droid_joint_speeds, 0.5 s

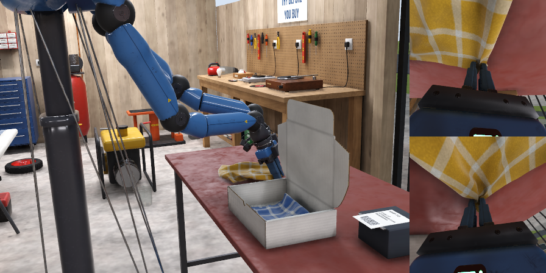R joints -15 21 65 -14 -68 67, 626 -125 21, 36 -14 -92, 73 66 18, 12. L joints -17 38 37 2 -53 -9, 687 28 22, 35 -14 -92, 41 91 2, 11. Torso joints 725. Base. Camera -19 -1519 527, 25 94 -22, 96 -27 -5

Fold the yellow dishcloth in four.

[0.00, 0.00, 0.01, 0.00, -0.01, -0.01, 0.68, 0.00, -0.01, 0.04, 0.00, -0.03, 0.00, 0.68, 0.000, 0.000, 0.000, 0.000]
